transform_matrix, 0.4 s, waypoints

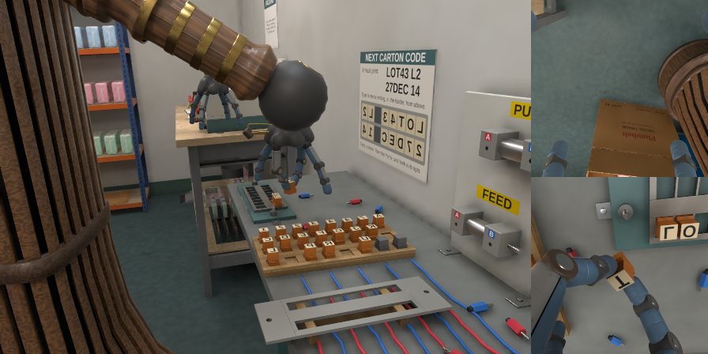R 472 186 928, 0 -1 -100, 63 78 -1, 15, tips 0 -17 179, 116 0 177, 1 18 178, -116 0 177. L 211 744 1023, 0 0 -100, 93 -38 0, 195, tips 0 110 179, 110 0 179, 0 -110 179, -110 0 179. Base. Camera 413 -862 1271, -1 96 -30, 100 -1 -5
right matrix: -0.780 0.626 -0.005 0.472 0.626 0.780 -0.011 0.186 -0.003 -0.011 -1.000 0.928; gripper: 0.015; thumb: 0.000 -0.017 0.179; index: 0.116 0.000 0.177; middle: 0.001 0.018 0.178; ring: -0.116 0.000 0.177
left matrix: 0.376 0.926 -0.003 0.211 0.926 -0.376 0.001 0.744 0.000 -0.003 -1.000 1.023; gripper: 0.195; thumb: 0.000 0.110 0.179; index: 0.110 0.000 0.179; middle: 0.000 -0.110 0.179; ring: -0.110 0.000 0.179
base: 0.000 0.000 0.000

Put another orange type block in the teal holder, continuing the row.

right matrix: -0.435 0.900 0.000 0.431 0.900 0.435 -0.006 0.284 -0.005 -0.003 -1.000 0.917; gripper: 0.001; thumb: 0.000 -0.006 0.172; index: 0.115 0.000 0.177; middle: -0.001 0.001 0.169
left matrix: 0.377 0.926 -0.003 0.211 0.926 -0.377 0.001 0.744 0.000 -0.003 -1.000 1.022
